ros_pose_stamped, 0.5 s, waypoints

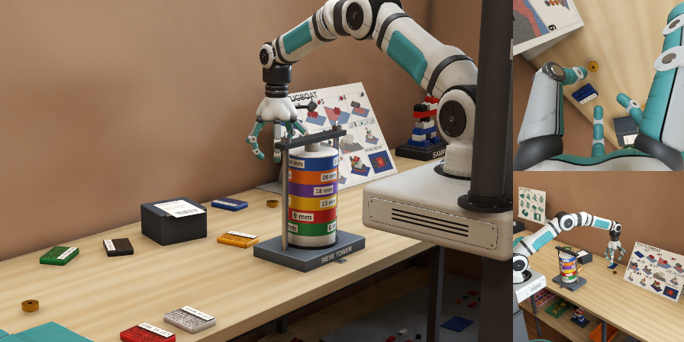R 729 -215 148, -1 1 -100, -11 99 1, 66, tips 0 -41 147, 113 -36 129, 24 33 147, -24 33 147, -113 -37 129. Base. Camera -659 1411 646, 65 -72 -25, -74 -67 0
pose: {position: {x: 0.7288, y: -0.2153, z: 0.1476}, orientation: {x: 0.055, y: -0.998, z: -0.003, w: 0.004}}
gripper: {position: 0.0657}
thumb: {thumb_x: 0.0000, thumb_y: -0.0409, thumb_z: 0.1469}
index: {index_x: 0.1125, index_y: -0.0364, index_z: 0.1292}
middle: {middle_x: 0.0242, middle_y: 0.0328, middle_z: 0.1467}
ring: {ring_x: -0.0243, ring_y: 0.0329, ring_z: 0.1468}
little: {little_x: -0.1130, little_y: -0.0368, little_z: 0.1289}
base: {forward: 0.0000, left: 0.0000, turn_left: 0.000}

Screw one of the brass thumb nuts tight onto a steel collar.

pose: {position: {x: 0.7425, y: -0.2166, z: 0.0852}, orientation: {x: 0.157, y: -0.988, z: -0.003, w: 0.001}}
gripper: {position: 0.0658}
thumb: {thumb_x: 0.0000, thumb_y: -0.0410, thumb_z: 0.1469}
index: {index_x: 0.1126, index_y: -0.0364, index_z: 0.1292}
middle: {middle_x: 0.0244, middle_y: 0.0328, middle_z: 0.1467}
ring: {ring_x: -0.0245, ring_y: 0.0329, ring_z: 0.1467}
little: {little_x: -0.1135, little_y: -0.0367, little_z: 0.1288}
base: {forward: 0.0001, left: 0.0000, turn_left: 0.000}
